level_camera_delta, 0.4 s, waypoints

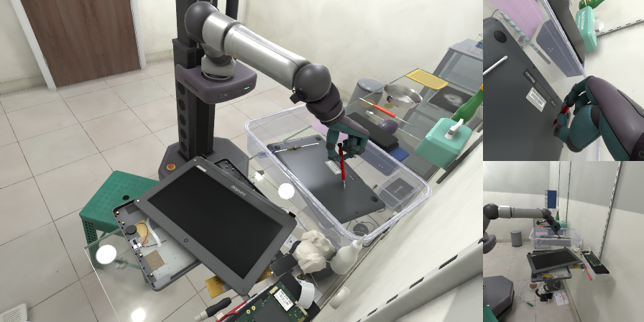R 318 444 483, 17 89 -43, 93 0 38, 1, tips 18 34 106, 19 55 108, 7 45 63, -10 43 56, -22 42 51. Camera 503, 8 70 71, 99 -12 0

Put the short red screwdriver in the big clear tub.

R491523515512500505499t500505498i500495497m500500500r500500500l500500500
